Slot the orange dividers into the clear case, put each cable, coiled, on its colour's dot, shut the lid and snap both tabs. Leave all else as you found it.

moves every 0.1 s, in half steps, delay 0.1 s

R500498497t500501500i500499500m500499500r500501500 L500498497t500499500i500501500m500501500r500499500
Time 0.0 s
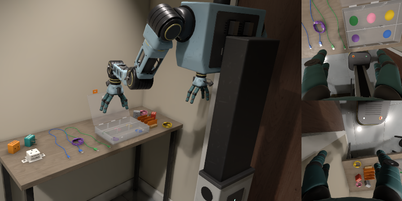C519 R580616605500600500419500441111t519434631i519566631m481566631r481434631e642564561 L463626570500600500581500559112t519566631i519434631m481434631r481566631e496565501

Rt500512500i500488500m500488500r500512500 L496492479t500488500i500512500m500512500r500488500
L489480452i500512500m500512500r500488500
Rt500511500i500489500m500489500r500511500 L479466419t500489500i500511500m500511500r500489500
Rt500511499i500490499m500490499r500510499 L472452390t500489500i500511500m500511500r500489500
Rt500511500i500490500m500490500r500510500 L466444370t500489500i500511500m500511500r500489500
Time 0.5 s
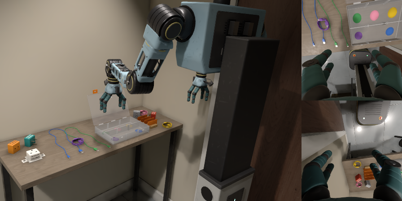C519 R580616605500600500419500441087t519449631i519552632m481552632r481448632e642564561 L461621560500600500581500559088t519551631i519447631m481447631r481553631e497570492

Rt500511500i500489500m500489500r500511500 L463442361t500489500i500511500m500511500r500489500
Rt500512500i500489500m500489500r500511500 L463442359t500489500i500511500m500511500r500489500
Rt500511500i500489500m500489500r500511500 L463440359t500489500i500511500m500511500r500489500
Rt500512500i500489500m500489500r500511500 L462440360t500489500i500511500m500511500r500489500
Rt500512500i500489500m500489500r500511500 L463440361t500488500i500511500m500511500r500489500e473498400
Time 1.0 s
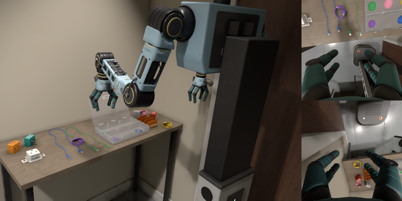C519 R580616605500600500419500441053t519467631i519537631m481537631r481463631e642564561 L453609532500600501581500559054t519534631i519464632m481464632r481537632e497575472

Rt500512500i500488500m500488500r500512500 L467448374t500488500i500512500m500512500r500488500e455484390
Rt500513500i500488500m500488500r500512500 L475456395t500494500i500512500m500512500r500488500e448474394
Rt500511500i500487500m500487500r500513500 L483470429t500495499i500506499m500506499r500494499e458476424
Rt500506500i500488500m500488500r500512500 L490482462
Rt500503500i500494500m500494500r500506500 Lt500492498i500510497m500510497r500490497
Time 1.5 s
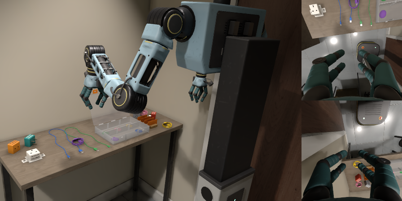C519 R580616605500600500419500441019t519484631i519519632m481519632r481481632e642564561 L448601512500600500581500559030t519522631i519476631m481476631r481524631e490572453

Rt500503499i500497499m500497499r500503499 Lt500499500i500502500m500502500r500498500
Rt500506498i500492497m500492497r500508497 Lt500493498i500512497m500512497r500488497
Rt500501500i500498500m500498500r500502500 Lt500503501i500498501m500498501r500502501
Rt500498500
Rt500497501
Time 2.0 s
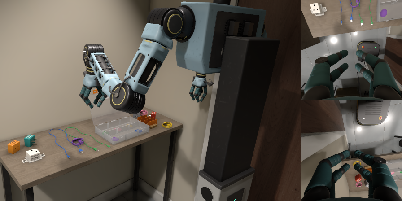C519 R580616605500600500419500441011t519487631i519514631m481514631r481486631e642564561 L448600512500600500581500559022t519520631i519481630m481481630r481519630e489572453

R501498496 L501500496
L501500496
hold
hold
hold
B503502500
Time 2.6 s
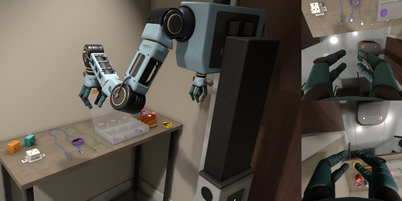C519 R580615605500600500419500441013t519485631i519515631m481515631r481485631e642564561 L448600511500600500581500559026t519521631i519479631m481479631r481521631e489572453

B509506501
B519511502
B529517503
B538522503
B545527504
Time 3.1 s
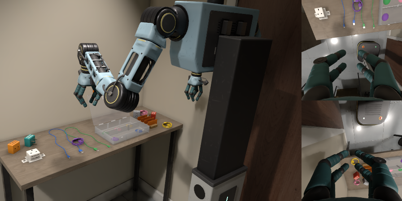C519 R568615609500600500420500440013t519485631i519515631m481515631r481485631e630564566 L437600515500600500580500560026t519521631i519479631m481479631r481521631e478572457

B551530505
L499500499 B555533505
B558535505
B559536505
B559535505
